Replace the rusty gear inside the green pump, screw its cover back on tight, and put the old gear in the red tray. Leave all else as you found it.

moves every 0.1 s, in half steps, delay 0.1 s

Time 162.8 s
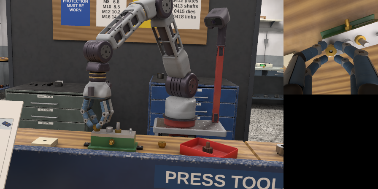C510 R465566498500600500593500463014t519485647i518515647m482515647r482485647e515456562

R500502500502388500500
R500506500502406500500
R502510500500426500500
R500510500500452500500
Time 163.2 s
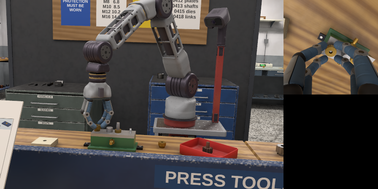C510 R465567498500600500591500542014t519485647i518515647m482515647r482485647e515456562

R500508500500474500500
R500504500500488500500
hold
hold
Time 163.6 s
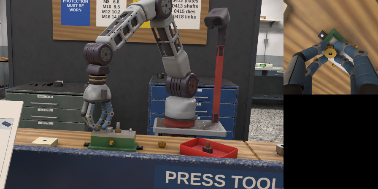C510 R465569499500600500577499563014t519485647i518515647m482515647r482485647e515456561

Rt500502500i500498500m500498500r500502500
R500500500500502500500t500505500i500494500m500495500r500505500
Rm500495500r500505500
R500500500500504500500t500505500i500494500m500495500r500506500
R500500500500506500500t500505500i500494500m500494500r500501500
